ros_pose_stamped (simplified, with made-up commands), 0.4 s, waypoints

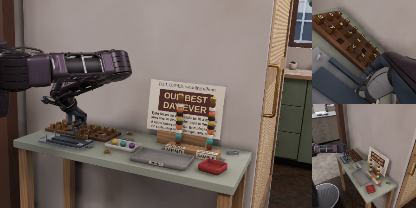R 448 -5 44, 0 0 -100, 99 15 0, 6, tips 12 26 104, 13 53 105, 5 36 62, -8 34 55, -18 33 50. Base. Camera -541 -975 462, 83 51 -21, 53 -85 5
pose: {position: {x: 0.4482, y: -0.0053, z: 0.0436}, orientation: {x: -0.651, y: -0.759, z: 0.001, w: 0.002}}
gripper: {position: 0.0063}
thumb: {thumb_x: 0.0124, thumb_y: 0.0257, thumb_z: 0.1044}
index: {index_x: 0.0130, index_y: 0.0528, index_z: 0.1053}
middle: {middle_x: 0.0055, middle_y: 0.0363, middle_z: 0.0618}
ring: {ring_x: -0.0079, ring_y: 0.0338, ring_z: 0.0550}
little: {little_x: -0.0181, little_y: 0.0327, little_z: 0.0498}
base: {forward: 0.0000, left: 0.0000, turn_left: 0.000}

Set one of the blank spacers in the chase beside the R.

pose: {position: {x: 0.4548, y: -0.0065, z: 0.0660}, orientation: {x: -0.752, y: -0.659, z: 0.004, w: 0.003}}
gripper: {position: 0.0154}
thumb: {thumb_x: 0.0125, thumb_y: 0.0199, thumb_z: 0.1044}
index: {index_x: 0.0121, index_y: 0.0586, index_z: 0.1053}
middle: {middle_x: 0.0054, middle_y: 0.0363, middle_z: 0.0614}
ring: {ring_x: -0.0080, ring_y: 0.0336, ring_z: 0.0546}
little: {little_x: -0.0180, little_y: 0.0327, little_z: 0.0499}
